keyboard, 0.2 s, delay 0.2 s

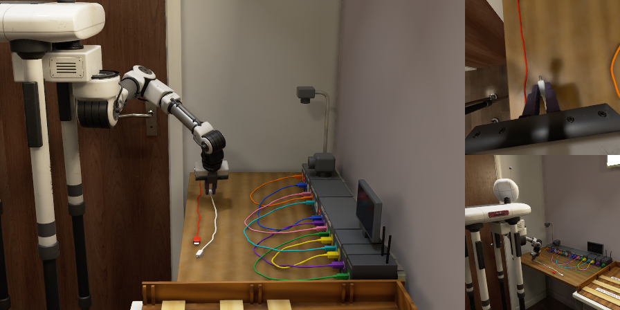R -71 696 1920, -6 90 43, 99 0 13, 12. Base. Camera 728, 0 28 96, 100 -1 0

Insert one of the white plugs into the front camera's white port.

> d24 r9 w1 e8 x12
